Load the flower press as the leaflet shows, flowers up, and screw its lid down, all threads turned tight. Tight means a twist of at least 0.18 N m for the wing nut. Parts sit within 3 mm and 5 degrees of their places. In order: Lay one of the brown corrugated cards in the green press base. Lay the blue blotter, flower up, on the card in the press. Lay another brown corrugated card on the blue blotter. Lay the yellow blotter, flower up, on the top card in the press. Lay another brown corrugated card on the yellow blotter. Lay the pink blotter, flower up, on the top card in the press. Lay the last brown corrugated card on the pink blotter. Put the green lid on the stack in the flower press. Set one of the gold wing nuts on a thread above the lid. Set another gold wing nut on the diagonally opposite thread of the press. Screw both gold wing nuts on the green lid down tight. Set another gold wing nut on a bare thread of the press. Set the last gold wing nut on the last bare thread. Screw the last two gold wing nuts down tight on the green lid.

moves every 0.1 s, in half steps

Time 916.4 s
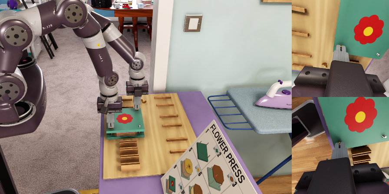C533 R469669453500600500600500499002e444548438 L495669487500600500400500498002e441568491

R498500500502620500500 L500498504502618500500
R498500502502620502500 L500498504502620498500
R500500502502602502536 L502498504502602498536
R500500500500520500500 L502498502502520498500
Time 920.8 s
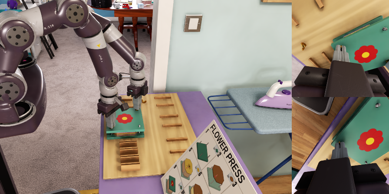C533 R469670453500600501563499577002e445548438 L495670487500600500440500420002e441569491

R498498500500620500500e496504498 L498498502502620498500e502500502
R498498500500620500500 L498498502502620498500
R498498500500620502500 L500498502502620498500
R498498502502618502500 L500498502502618500500
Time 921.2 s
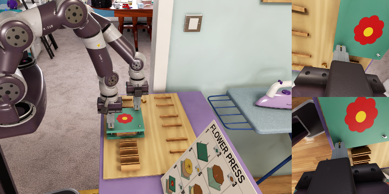C533 R469670453500600500600500499002e445548438 L495670487500600500400500497002e440568491

R498498500502618500500 L500498502502616500500
R498498500500614500500 L500498502502612500500
R498498500500600500500 L500498502502600498500
R498498500500560500500 L500498502500560498500
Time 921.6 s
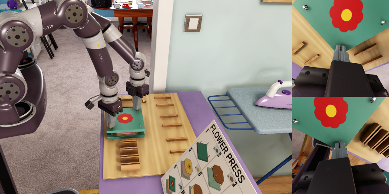C533 R469670453500600499572499431002e445548438 L495670487500600499426500567002e441569491

R498498498500524500500 L498498502500522498500
hold
L498498502502500500500
hold
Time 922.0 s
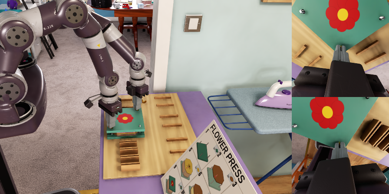C533 R469670453500600500569500427002e445548438 L495670487500600499429500571002e441568491

hold
L498498502500522500500
L498498502502546498500
L498498502502556498500
